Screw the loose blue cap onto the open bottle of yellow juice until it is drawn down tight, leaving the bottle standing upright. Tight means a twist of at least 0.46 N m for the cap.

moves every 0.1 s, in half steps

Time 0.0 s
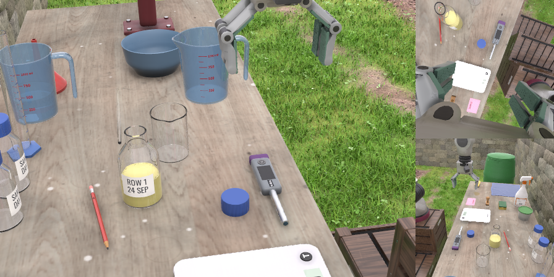C531 R521575427500600501599500516112

R502498504500500500488
R497508508
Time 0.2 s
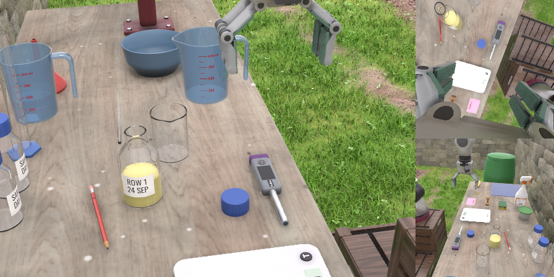C531 R521575427500600501599500516112

R491526518500498500476
R484548530500496500500
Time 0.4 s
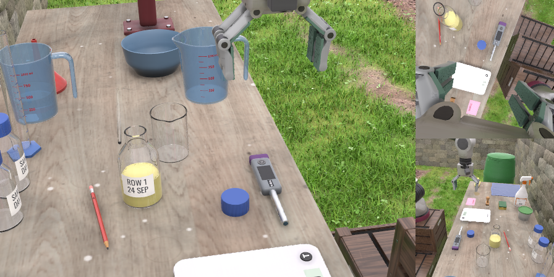C531 R519579429501600501599499517104

R476566541500494500465
R471582546500494500500
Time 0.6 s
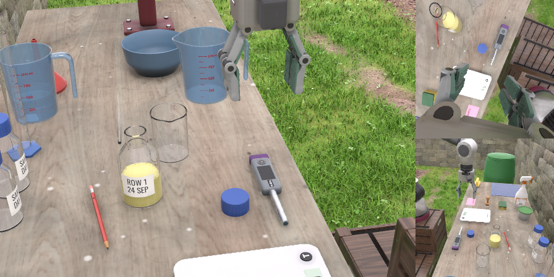C531 R516586433501600500598499519076

R471594548501494502489
R471600546501494502500
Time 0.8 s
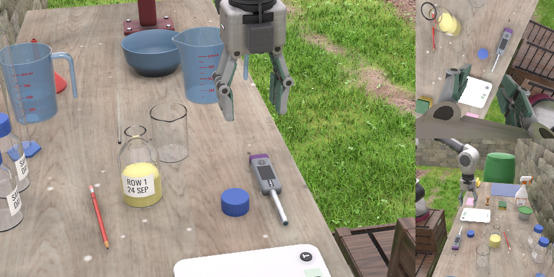C531 R513597438501600500598499521064

R474604542501494502500
R478608536501494502500
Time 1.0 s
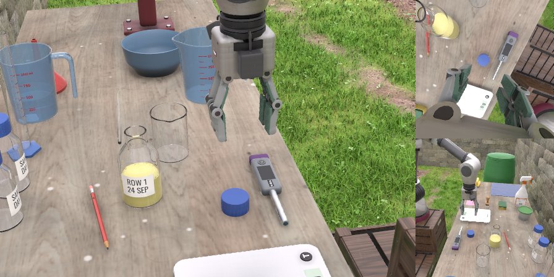C531 R510608441501600500597499523064

R485610528501494502500
R490602521501494502500
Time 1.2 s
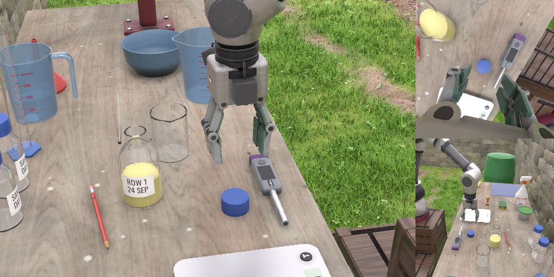C531 R508620444501600500597499526064

R496590511501494502500
R499570507501494502500
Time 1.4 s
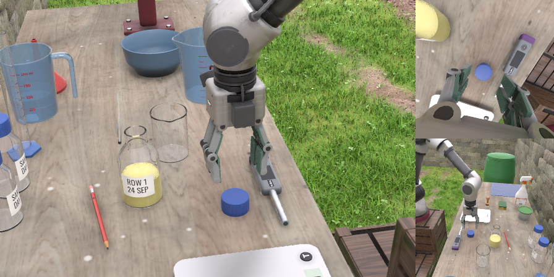C531 R508629445501600500596499528064

R502548504
R503526501501496502500
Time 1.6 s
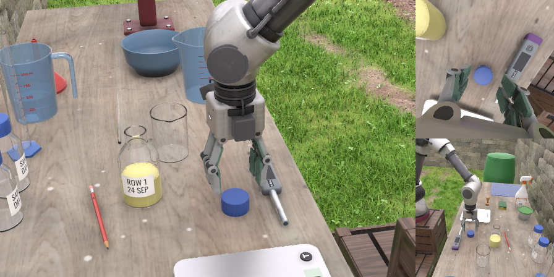C531 R508633445501600501596499529064

R503510501
hold
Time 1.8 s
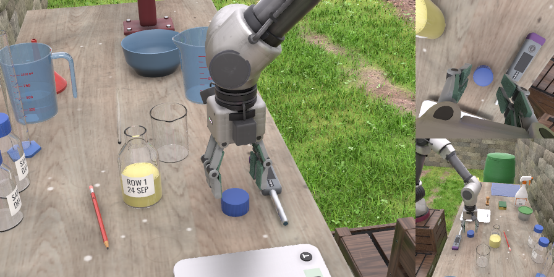C531 R508634445500600501595500530064

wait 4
R504494503
hold
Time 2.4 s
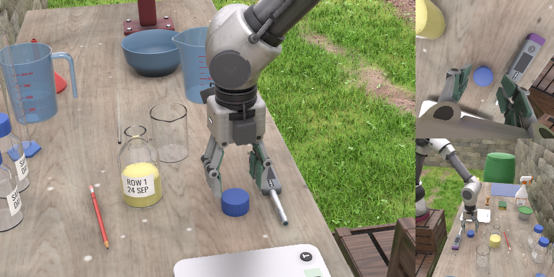C531 R508634445500600501595500530064

hold
hold
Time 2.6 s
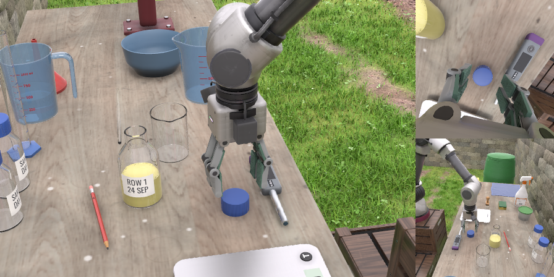C531 R508634445500600501595500530064

R500512500
R499528498
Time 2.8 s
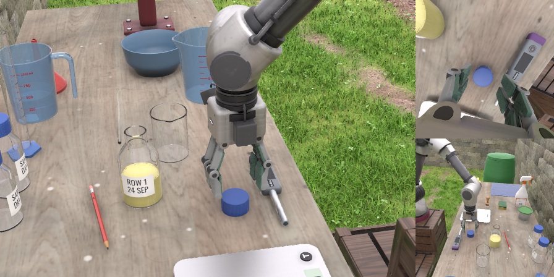C531 R508636445500600501595500530064

R501540497
R502540499
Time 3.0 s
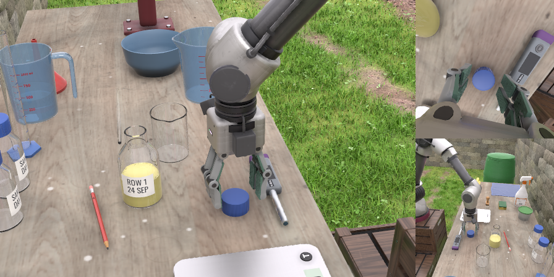C531 R508640444500600501595499530064

R503532501
R503520501
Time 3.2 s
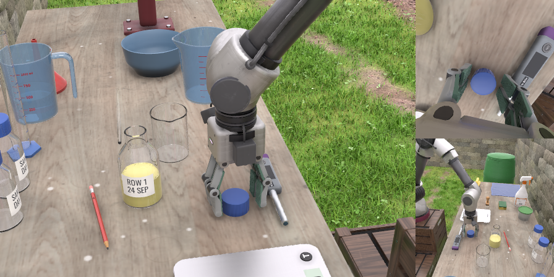C531 R508644444500600501595499530064

hold
hold
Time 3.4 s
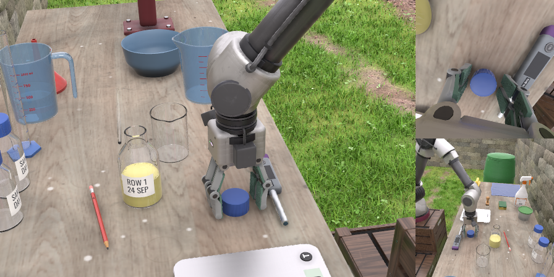C531 R508644444500600501595500530064

hold
R501498502498500501462
hold
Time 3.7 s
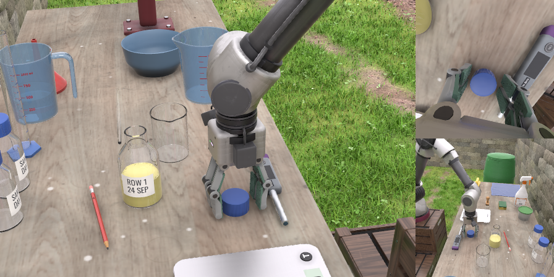C531 R508644444500600501595500530064

hold
hold
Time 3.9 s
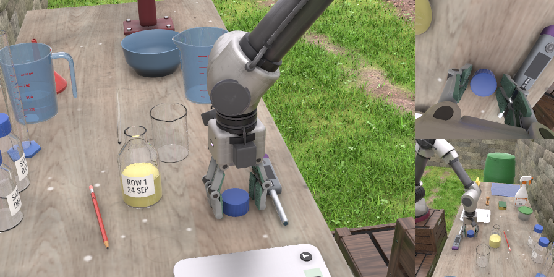C531 R508644444500600500595500530054

hold
hold
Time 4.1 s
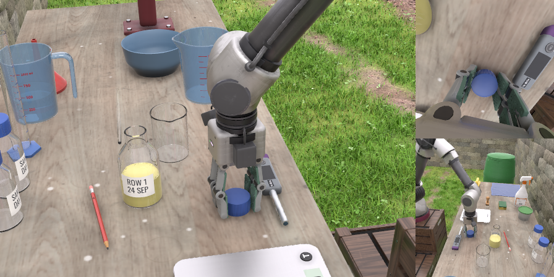C531 R508644444500600500595500530044

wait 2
R501480502500496500500
R501462502500490500500
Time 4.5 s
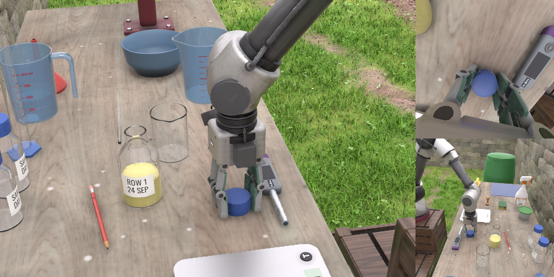C531 R508643444500600500595500531044

R501434502500482500500
R501416502500474500500
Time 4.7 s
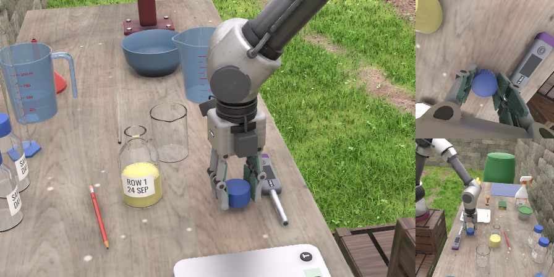C531 R508637444500600501593500536044

R497396504502468499500
R493388504504464500500
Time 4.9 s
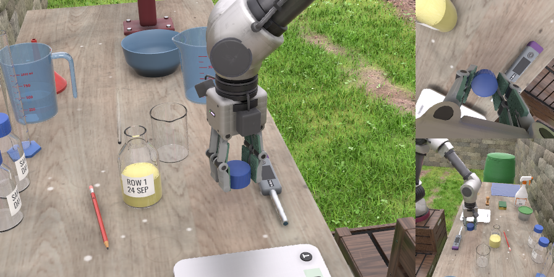C531 R507627444499600501589500547044

R482384504506464504500
R472388507507464505500
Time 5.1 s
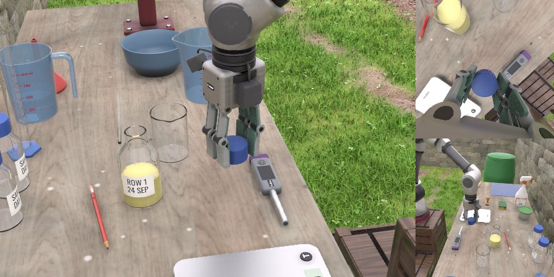C531 R506615445498600503582500558044

R454398510508464507500
R433414513508464507500
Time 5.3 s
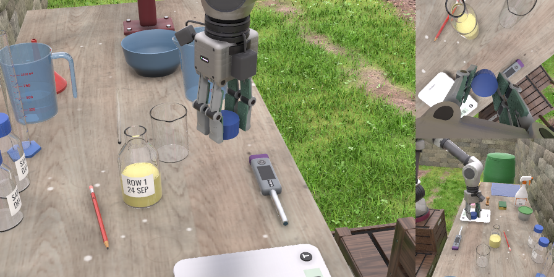C531 R502605445495600506574500568044

R410446516509464509500
R396480521507464510500
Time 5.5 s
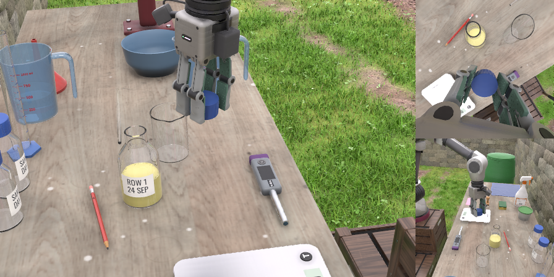C531 R493598447492599508565499576044

R401506521507464510500
R420518518505466511500
